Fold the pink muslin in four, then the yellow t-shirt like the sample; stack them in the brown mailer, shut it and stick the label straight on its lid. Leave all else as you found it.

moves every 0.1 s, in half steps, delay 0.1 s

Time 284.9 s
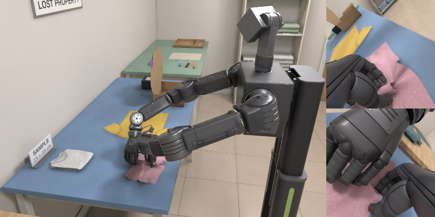C525 R461701531500600500481500402023t512519605i517555605m504554605r490550603l477555592e527629578 L483701526500600500481500402021t512480605i518446606m503447605r490450602l476449591e506623445

R503504501t500506500i500495500m500495500r500494500l500494500 Lt500494500i500506500m500505500r500506500l500505500
Rt500506500i500495500m500495500r500495500l500494500 Lt500494500i500507500m500505500r500506500l501505500
Rt500507500i500494500m500495500r500495500l500494500 L500502500t500493500i500508499m500505500r500506499l501505500
R503502501t500507500i500494500m500495500r500495500l501494500 Lt501492500i500509499m501506500r500506499l500505500
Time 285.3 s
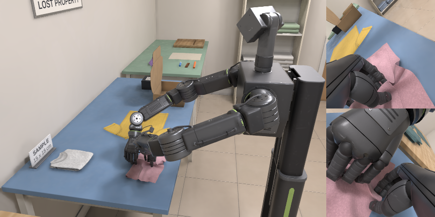C525 R462701530500600499481500402014t512523605i518550606m504549605r489543602l476548592e527629578 L483701526500600501481501402011t512476605i518452606m503453606r490456603l476455592e506623445

Rt500508499i500493499m500495499l501494500 Lt501491499i500508498m501506499
R503504501t500508499i500493498m500494499 Lt501496499m500507499l500502500
Rt500508499i500493498m500495500 Lt502482494i499507497m500506497
Rt500503499m500495500 Lt503468487i498513494m501509495
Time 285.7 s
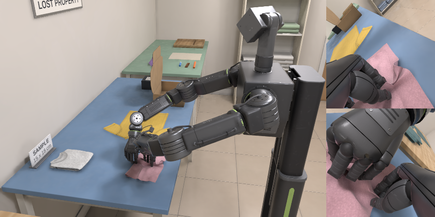C525 R462701531500600500481500402003t513528605i518544606m503544605r489538602l477541592e527629578 L482701526500600500481500402004t512475606i518459605m503457607r489462602l476460592e506623446

Rm500496500 L502502499t505457477i497519490m502512493
R503502501t501517495i499493498m500497498 Lm501511494
Rt503531487i498487494m501494496 L503502501t505462478
Rt505540478i497480490m501491494 Lt505461478i497520489
